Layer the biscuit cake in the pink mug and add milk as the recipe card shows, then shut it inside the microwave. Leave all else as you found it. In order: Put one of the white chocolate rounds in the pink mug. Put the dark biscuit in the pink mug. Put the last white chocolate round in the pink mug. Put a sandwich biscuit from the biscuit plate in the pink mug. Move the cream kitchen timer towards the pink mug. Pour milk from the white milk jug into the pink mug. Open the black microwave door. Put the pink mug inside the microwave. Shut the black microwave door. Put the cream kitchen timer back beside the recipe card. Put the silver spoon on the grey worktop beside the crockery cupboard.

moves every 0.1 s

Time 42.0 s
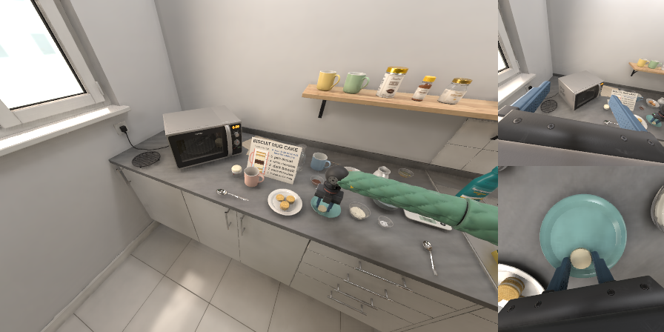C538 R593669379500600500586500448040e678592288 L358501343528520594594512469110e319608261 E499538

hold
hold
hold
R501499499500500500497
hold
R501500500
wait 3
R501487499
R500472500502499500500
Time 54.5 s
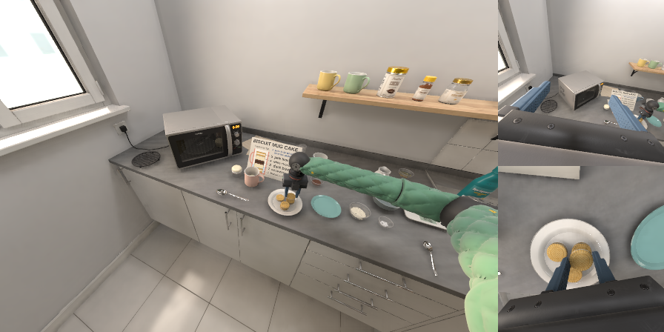C538 R555659392500600502599500488042e657599316 L359501342528520594594512469110e319608260 E499538

R493460505512500501500
R486462510516500501500e499489507
R479468515517500502500
R469474522516501503500
R462480527514501503500
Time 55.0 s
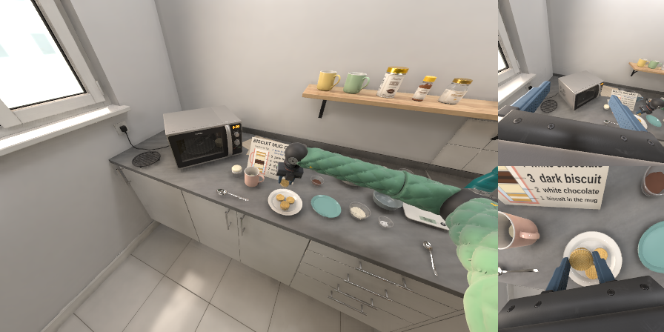C538 R544643401497596529599507488042e655595319 L359501343528520594594512469110e319608261 E499538

R458484529510500504500
R458486530506500504500
R459487529
R458487530500501502500e455500535
R460489528494501501500
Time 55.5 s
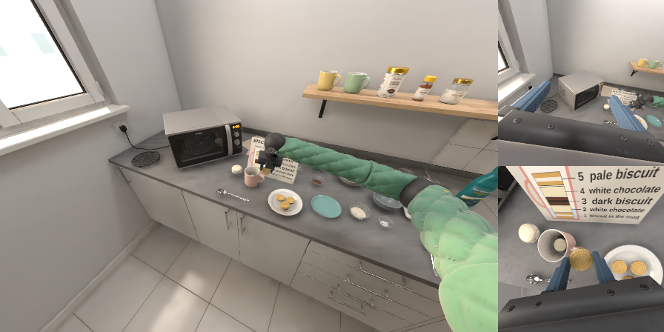C538 R522636417493594534598512487042e638597334 L359501342528521594594512469110e319608260 E499538

R462491527489500499500
R466496523486500498500
R473502518484500497500
R482511511484501496500
R489516506485501496500
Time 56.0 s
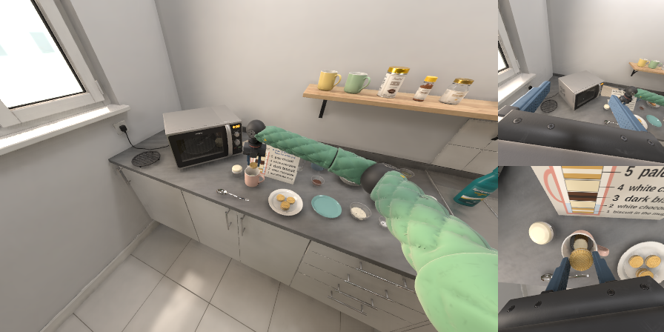C538 R508639426498600508599503484042e614595349 L359501342528521594594512469110e320607260 E499538

R496517501490500497500
R498514499495500499500
R500507499498500500500
R501502499
hold
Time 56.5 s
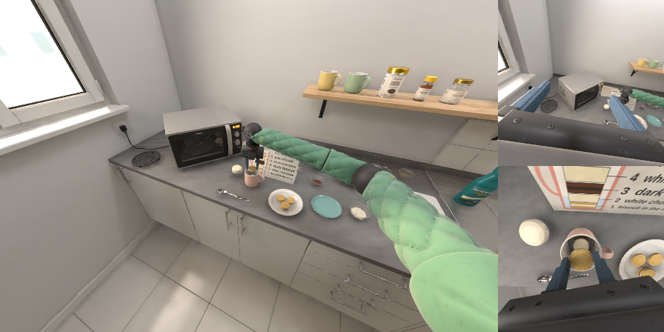C538 R506644427500600500599500484042e608596351 L359500342528520594594512469110e319607260 E499538

R501499499501500500500
hold
R501499499
R501505499
R501512499
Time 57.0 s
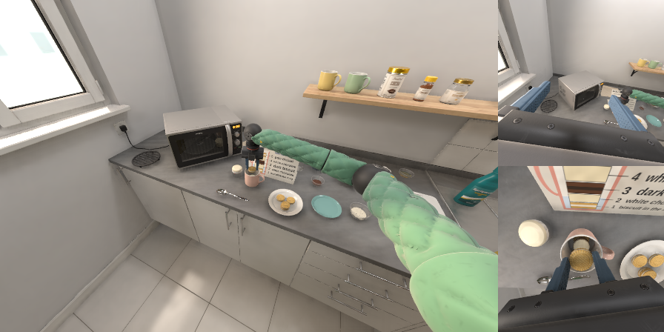C538 R506645427500600500599500484042e608597351 L359501342528520594594512469110e319607260 E499538

R501516498
R501516498
R501516499
R501514499
R501511499
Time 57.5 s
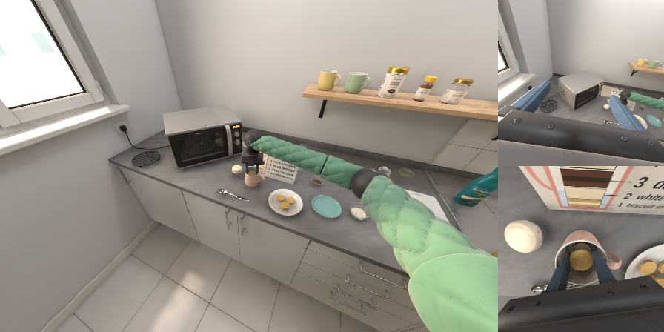C538 R506654427500600500599500484042e607601349 L359501342528520594594512469110e319607260 E499538

R501508499500500500505
R501504499
hold
hold
hold
R501499499500500500497
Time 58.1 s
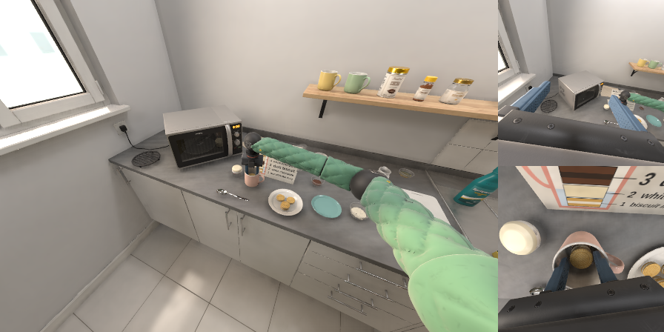C538 R506656427500600500599500484046e607602349 L359501342528520594594512469110e319607260 E499538

hold
hold
R501499499500500500497
hold
R502498499500500500497
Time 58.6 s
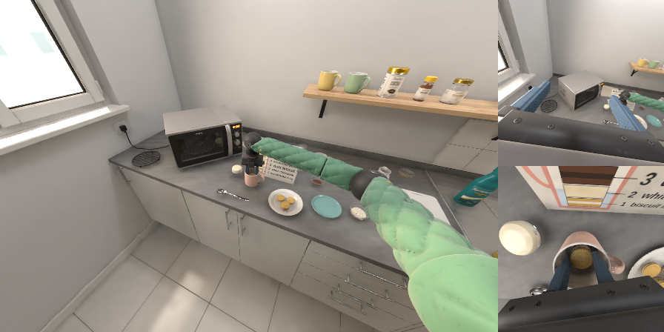C538 R506656427500600500599500484036e607602349 L359501342528520594594512469110e319607260 E499538

hold
R501498498500500500497
hold
hold
hold
R501484499 L509509504495500503500
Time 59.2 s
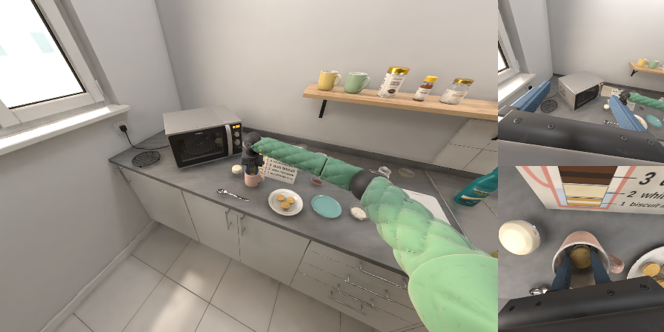C538 R506656427500600500599500485033e607602349 L359501342528520594594512469110e319607260 E499538

R502469499501500500500 L516520511489499505500
R505456500504500501503 L522528516486498507500
R511456499508500502506 L524531517485498508496
R526467497513500503500 L526535519483499508500
R542483495516500503500 L527537520483499508495
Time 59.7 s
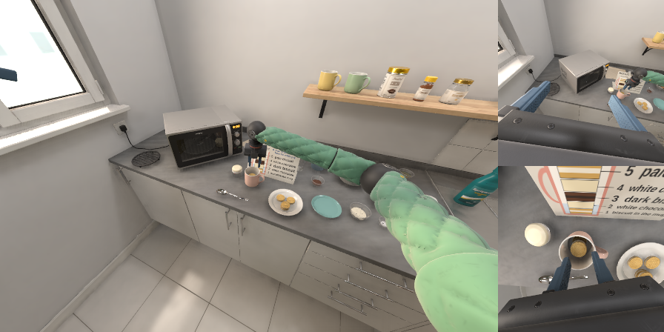C538 R509640427498600508599503485039e617595348 L368514350523542588594515468110e314596253 E499538

R554496494518500502500 L529540522484499508500
R553502495517499502504 L528539521485499508500
R542504496512499501500 L520531516489500506500
R526502497507500500500 L511519510494500503500
R517502498504500499500 L506514507496500501500
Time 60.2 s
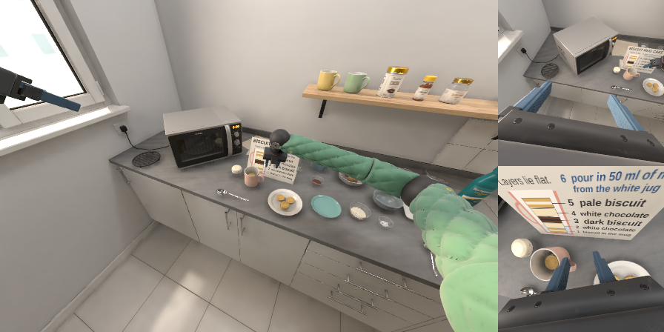C538 R532639425495594535599510487043e638595334 L380533361514566574592519465105e306575246 E499538

R516502498504500499500 L506513507496500501497
R518501497504500500500 L508513506496500502500e496468495
R520501497504500500503 L510511504497500502500e499485505
R527502497505500500500 L513515507496500502500e505513528
R535503497506500499500 L516523513495500503500e511533547
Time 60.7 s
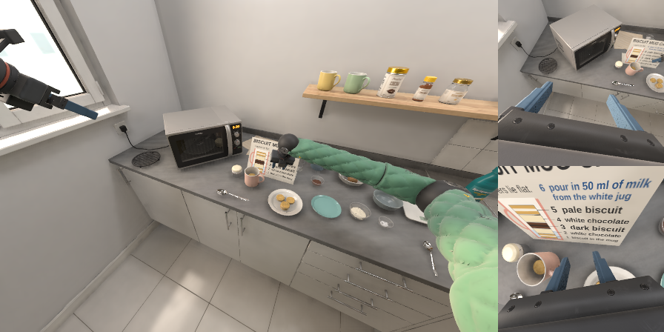C538 R542640424496591542599510488047e647595327 L384541365512571569591519464102e306566247 E499538

R542505498506501498500 L519529518494500504496
R547505498505501497500 L522533522494500503500
R554505497504500496503 L525536525494501503497
R559504496503500496500e528490473 L528537527495501502500
R560504496502501496500e525488475 L530536527496501502497
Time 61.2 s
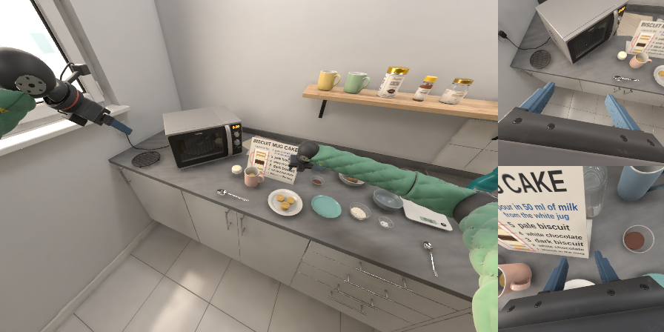C538 R564643423501587549599505488049e662592312 L394558376509578561590520461095e314583271 E499538

R561502498501501495500 L531536528497501501500
R559502500500501495503 L530534529
R559502502500501496500 L531533530499501499500
R559501503500501496500 L533532531499502499495
R560499504499501496500e513489484 L535532531
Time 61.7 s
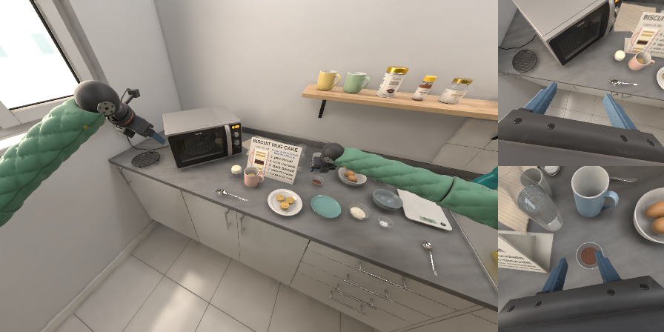C538 R598645423510586550599497486052e673586298 L411578394510581557589518458087e326598290 E499538

R558499505498501496503e510489488 L535530530500501500500
R560498507497500497500e508489491 L536530529500502500500
R557498508496500498500 L536529529500502499495
R557497509495500499500 L536529529500502498500
R554497511493500500500 L537528528
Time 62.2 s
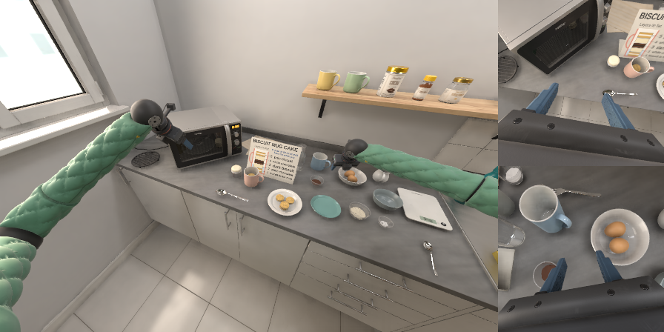C538 R625646427513588545599492486055e678580291 L428593408512582556588517456082e340609304 E499538

R555496513492500502500 L538529528500502498500
R553497515491500504500 L538529527500502497500
R550499517491499505500 L537529526500502497500
R548500519492499505500 L538531526500502497500
R536505515494499505500 L538531525499503497500
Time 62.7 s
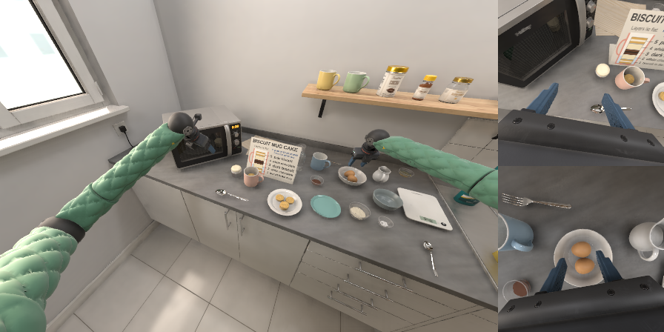C538 R655646435506595530599497488055e676579294 L450610424518582555587513452082e356618316 E499538

R523510510496499503500 L538533523499503496500
R510508504498500501500 L537533522498503497500
R502502501 L535535520497502497500e539518516
R500498499500500500500 L534538518496502497500e539518515
L531542515496503498500e537517512
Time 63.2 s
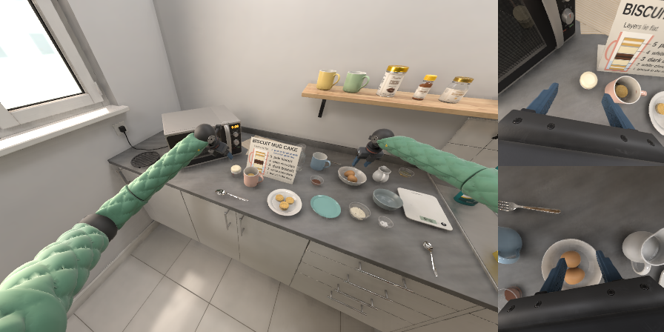C538 R662650438503597526599500489055e673581297 L470630435524584549585506448082e373627323 E499538

L524542511495503498500
L517541507495502498500
L509535503496501499500
L503524500498501500500
L500513499
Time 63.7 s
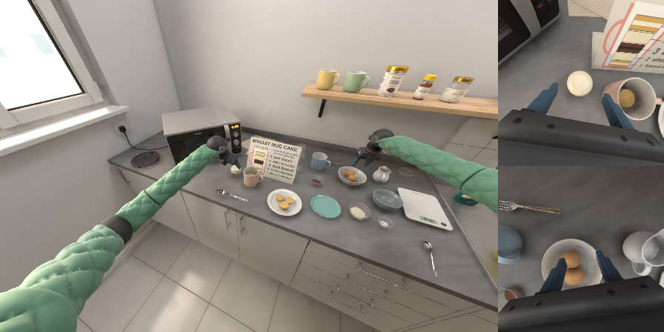C538 R661650438502597526599500489055e673581297 L478649439527587542583500444082e382633323 E499538

R499497498
hold
hold
hold
hold
L498498499
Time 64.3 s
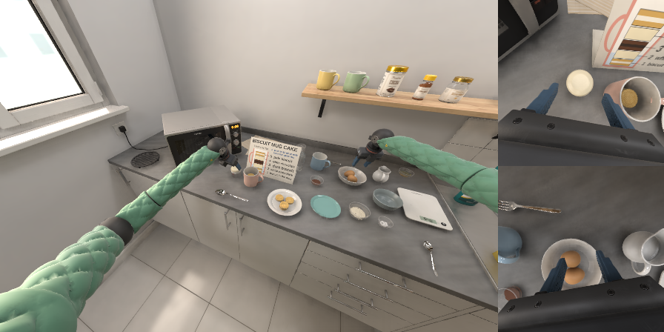C538 R661650438502597526599500489055e673581297 L478651439528587542583500444082e382633323 E499538

R497497499 L497497498
L497497498
hold
R499497499
hold
R499497498501500500496
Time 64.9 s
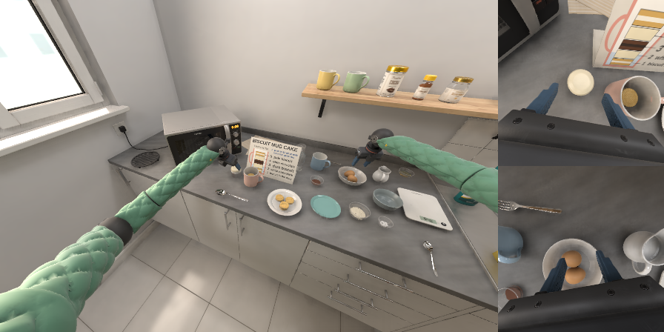C538 R661649438502597526599500489055e673581298 L478650439528587542583500444082e381633323 E499538

R503496494504502499500 L500506502
R509495488509505498488 L503515506
R515492481513508498500 L506523509
R519489475514510498491 L507526511
R524487469512512498500 L507526511
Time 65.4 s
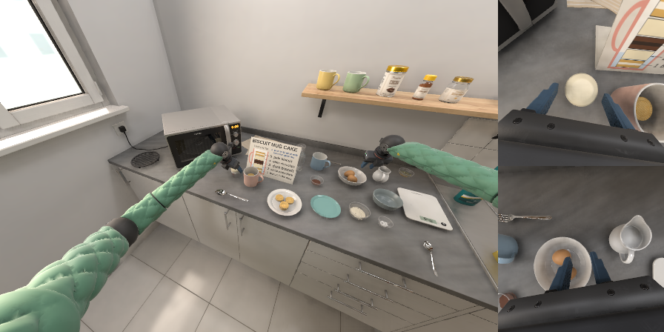C538 R668647430510590542597500477034e681578284 L480661444527587541583500444082e385635324 E499538

R528488465509514498497 L506522510
R531495464506515498500e512489473 L504517508
R533503465503516499500 L503514507500500500460
R529516478501515500500 L502508504500500500460
R524528492500513500500 L500503501500500500460
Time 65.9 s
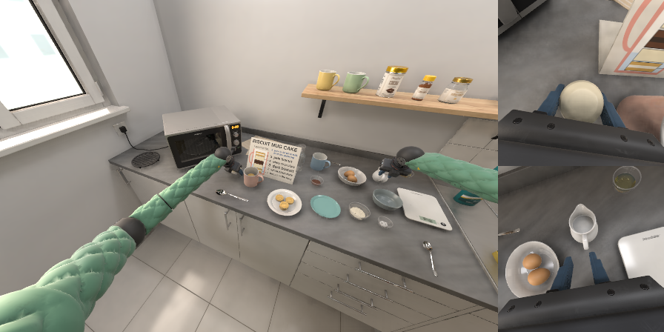C538 R683648416523587544589500454031e688572268 L483669448528587541583500444061e390637326 E499538

R515531506500507500500 L499499500501500500460
R510527510 L499499500500500500490
R506520510 L499499499500500500490
R504513507 L499499498501500500490
R501507503 L499499498
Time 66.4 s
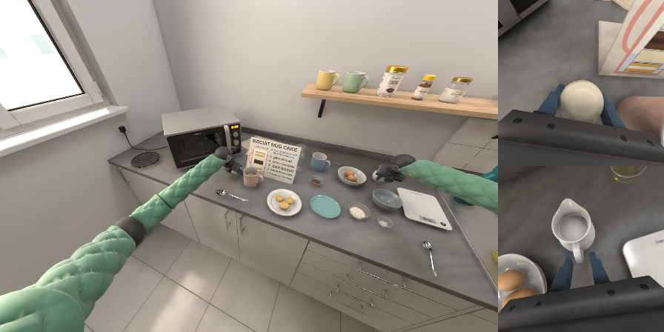C538 R688662420525587543586501448031e685578273 L482669448527587542583501444061e390637325 E499538

R500501500
hold
R499498499500501499469
R499498499
R499498499500500500500
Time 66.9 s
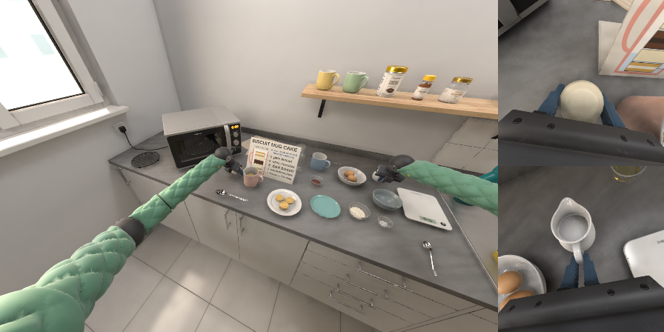C538 R689663420526587543585500448010e684579274 L482669448527587542583501444061e390637325 E499538

hold
hold
hold
hold
hold
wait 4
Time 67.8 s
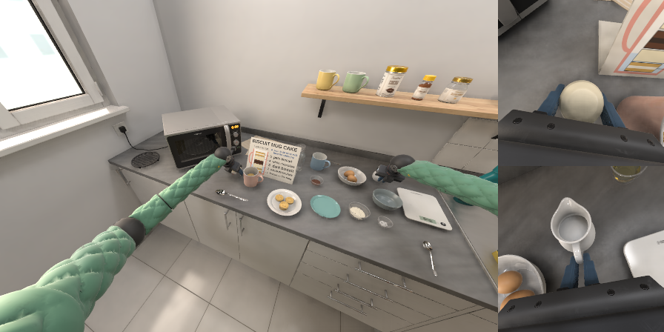C538 R689663420526587543585500448011e684579274 L482669448527587542583501444061e390637325 E499538

R499485499 L498489499
R499472499 L498478498
R498460498 L497465497e503492509
R495455497e501490503 L496459494
R489450497e500490505 L496455492
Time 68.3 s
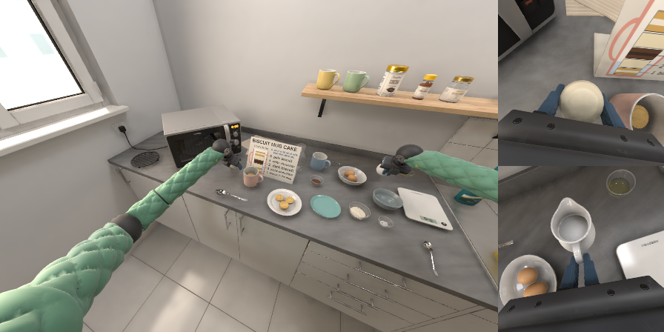C538 R688647419526587542585500448011e686574271 L481655446527587542583501444061e388634326 E499538

R482450497501501500500e499493507 L494455490
R470459496e498496508 L490459485
R458470495e497499510 L485463479
R450482494500501499500 L482471472
R448490493 L482480466
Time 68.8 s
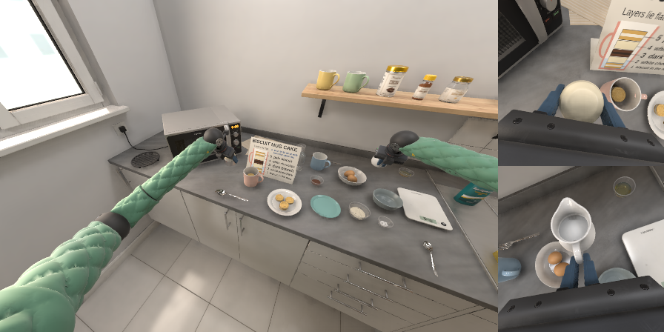C538 R669632418527587542584500446011e687570271 L475637436527586542583501444061e379629326 E499538

R447496492500501500500 L488494462
R447499492 L497506461
R448501492 L508519466
R448501493501501500500 L517527474
R447501493e489509524 L520533482
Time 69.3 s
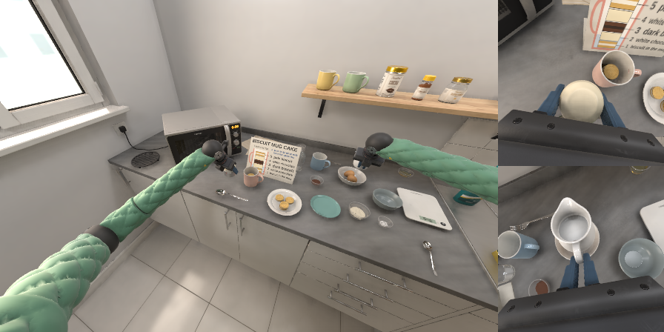C538 R642633414527587542583500445011e685574277 L478645420527587542583501444061e373634317 E499538

R446500492500501500500 L519536486
R446498492 L516536491500500499500
R446498492500501500500 L514537492
R445498492500501500500 L510532495
R446497491 L505526497
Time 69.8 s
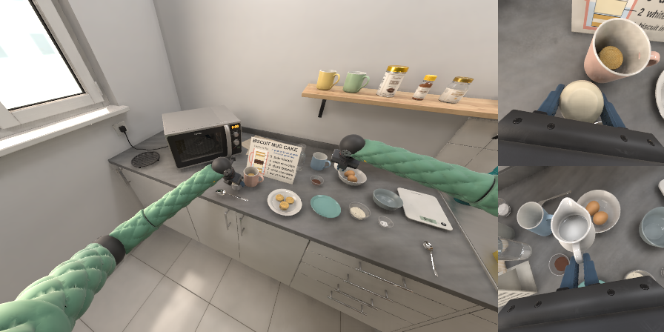C538 R617633411528587540582500443011e679579288 L486662417528587541583500444061e378643312 E499538

R447496492500501500500 L501518498
R446496492499501501500e479512532 L500513498500500500519
R445496492e477511534 L500506499e508505500
R446494492499500501500e475511534
R446494492499501501500e473514534 L499500499
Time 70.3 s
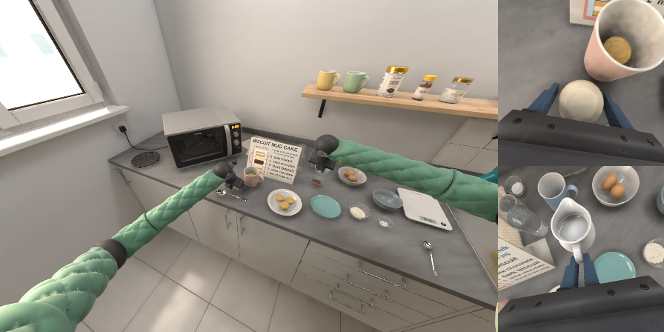C538 R590632408527588538582500442011e670584303 L487669417528587541583500444080e379646310 E499538

R447493493499501501500e471511535
R446493493499501501500
R447492492498501501500 L498496498
R445491492498501502500 L496487493
R446490492498500502500 L492476488
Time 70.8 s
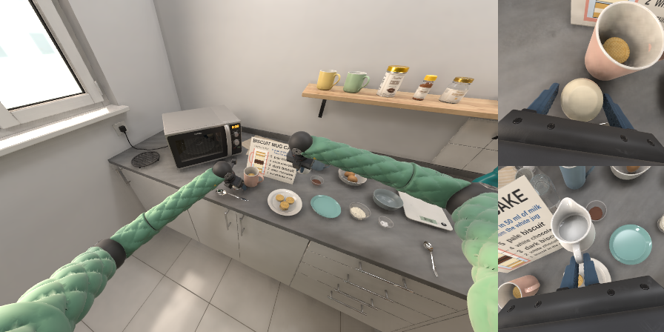C538 R563630405525590534580500440011e656589318 L486667416528587541583500444080e379645310 E499538

R446490492497500502500 L488464483
R446490492497501502500e461507533 L484457481
R446491493497501502500e461503532 L476456485
R445490493497501503500e462491533 L469457491
R446490494496501503500e462479534 L462460498
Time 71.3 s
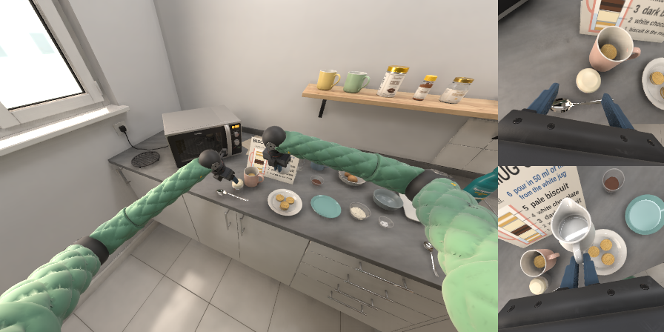C538 R533625401521594528579500439011e638590335 L474645409528586542583500444080e369638309 E499538

R446491494495501504500e463475532 L460462502
R447492494495501504500e462475530 L460464504
R446493493494501505500e460483527 L459463504
R448496494494501505500e459498522 L460465503
R449501494494500505500 L460464504
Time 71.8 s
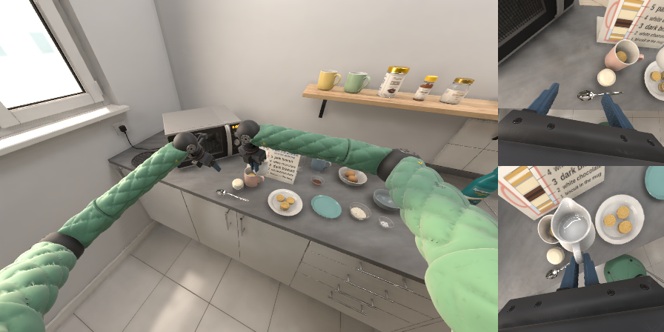C538 R506624399513598516578500438011e620581349 L454627411528586542583500444080e356627306 E499538

R454511495493501506500 L461464504
R461520496493501506500 L460462504
R478524497495501505500 L462465503
R492520498498500503500 L464466503
R500512498 L470470503
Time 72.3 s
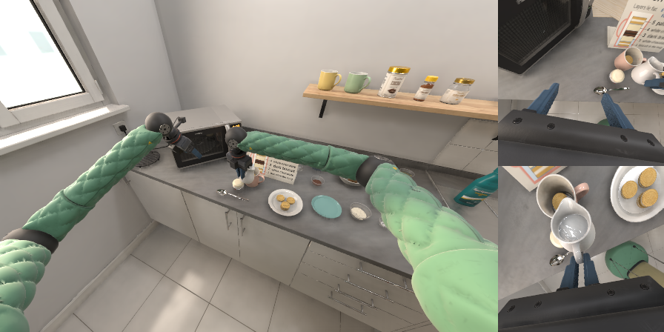C538 R492634398505600507578500437011e608589352 L434610414528586542583500444080e345615303 E499538

R502502498500500500500 L479478501
L489488500
hold
hold
hold
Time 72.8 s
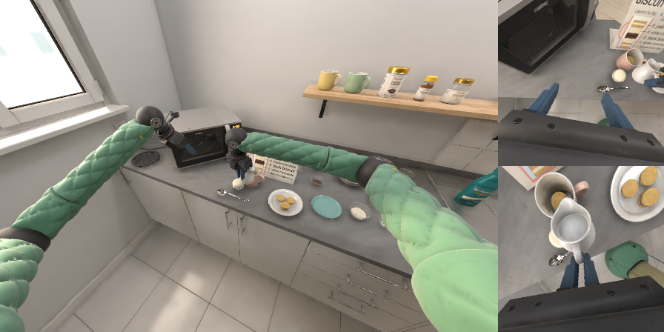C538 R492635398506600507578500437011e608590352 L429606414528587542583500444080e343612303 E499538

R501497499
R501497499
R502497499 L502498498
R503498498 L503498498
R503498498 L504498498
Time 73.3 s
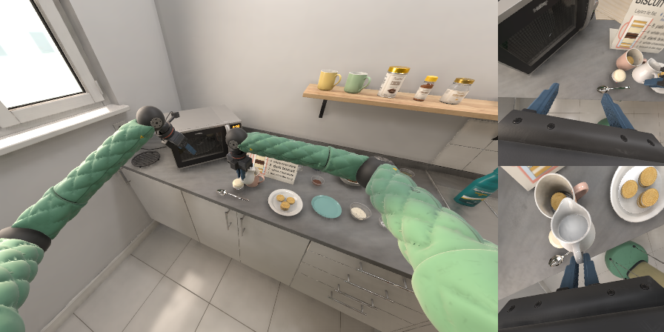C538 R492635398506600507578500437011e608590352 L430606414528587542583500444080e343612303 E499538

hold
R502497499
hold
hold
hold
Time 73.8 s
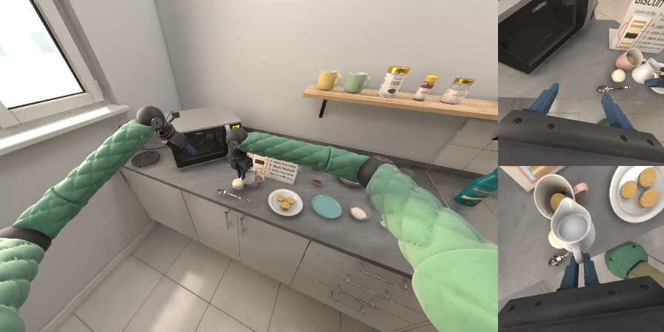C538 R493635398506600507578500437011e609590351 L430606414528587542583500444080e343612303 E499538

hold
hold
hold
hold
hold
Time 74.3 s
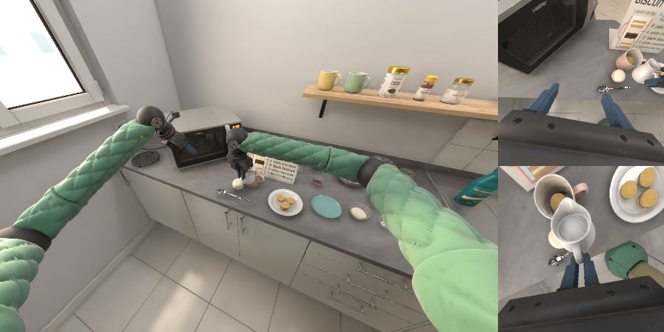C538 R493634398506600507578500437011e609590351 L430606414528587542583500444080e343612303 E499538

R502497501496500504500
R504496503491500507500
R507495506488500510500
R508493506488500510500
R508491507488500510500
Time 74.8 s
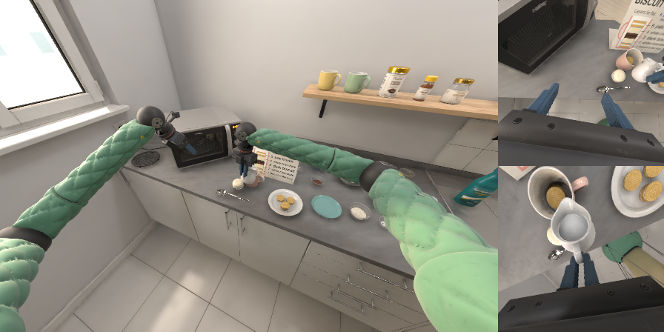C538 R495633400491599489578500437011e612593349 L430606414528587542583500444080e343612303 E499538

R506490506489500509500
R505491505489500509500
R505493504489500509500
R504494503490500509500
R504495502491500508500
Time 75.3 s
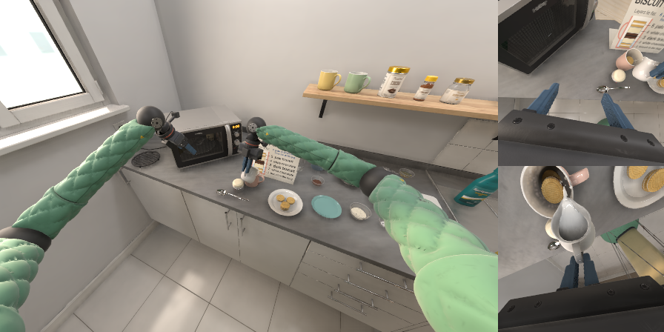C538 R497630403477593472578500437011e613598347 L430606414528587542583500444080e343612303 E499538

R504495503492500506500
R504496503493500505500
R504496502494500505500
R504497501494500505500
R504496501495500504500
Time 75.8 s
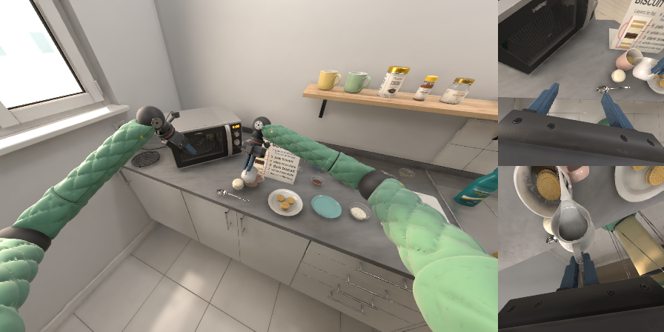C538 R498629404467585459578500437011e613601346 L430606414528587542583500444080e342612303 E499538

R503496501495500504500
R502496502496501503500
R502496501497500502500
R502496500499500501500
hold
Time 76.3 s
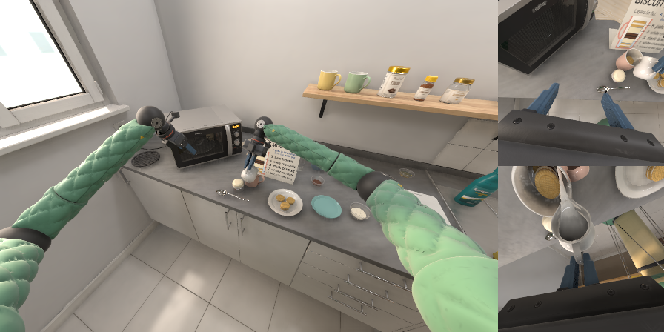C538 R499628405463581455578500437011e612602346 L430606414528587542583500444080e342612303 E499538

hold
hold
hold
L501498499
hold
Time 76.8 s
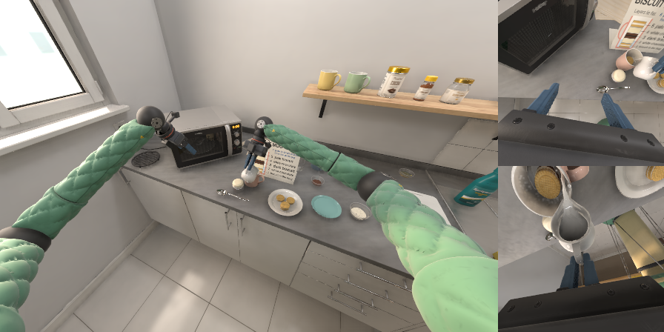C538 R499628405463581455578500437011e612602346 L430606414528587542583500444080e342612303 E499538

hold
hold
hold
hold
hold
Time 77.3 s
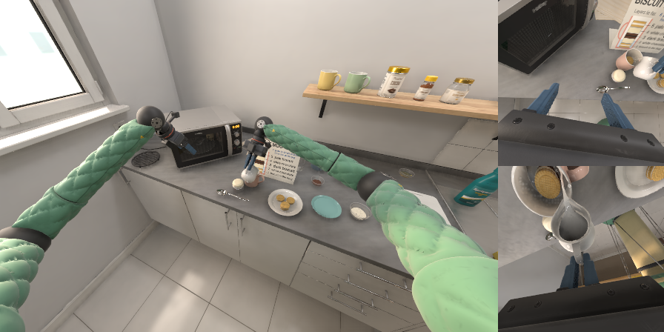C538 R499628405463581455578500437011e612602346 L430606414528587542583500444080e342612303 E499538

hold
hold
hold
hold
R499500497504500498500
